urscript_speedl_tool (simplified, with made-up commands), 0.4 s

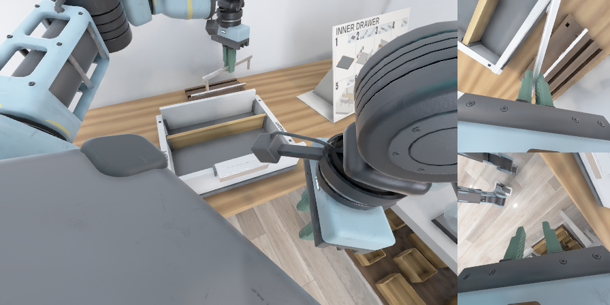R 118 273 87, 0 100 0, 15 0 99, 32. L 2 280 578, 0 100 0, -72 0 70, 8. Base. Head 41 52. Camera 442, 0 78 62, 100 0 0

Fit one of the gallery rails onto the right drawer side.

right: speedl(in_tool([0.000, 0.000, 0.000, 0.00, 0.00, 0.00]), a=5)
right: rq_move(181)
left: speedl(in_tool([-0.004, -0.103, -0.028, 0.00, 0.00, -0.72]), a=5)
left: rq_move(255)
set_base([0.000, 0.000, 0.000])
set_head([0.00, 0.00])
